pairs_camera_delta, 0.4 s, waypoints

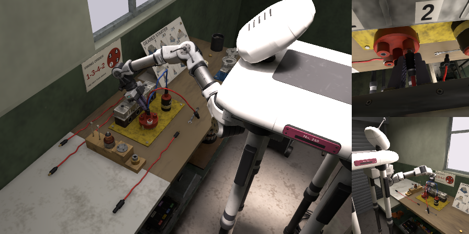R -153 -53 1565, 50 75 43, 34 -63 70, 16. Base. Camera 1145, 4 -73 -68

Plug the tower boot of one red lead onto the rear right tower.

position x=+1 y=+13 z=+11 rotation rx=+0.0 ry=+0.0 rz=+0.0 grip=-16 | base forward=+0 left=+0 turn_left=+0.0
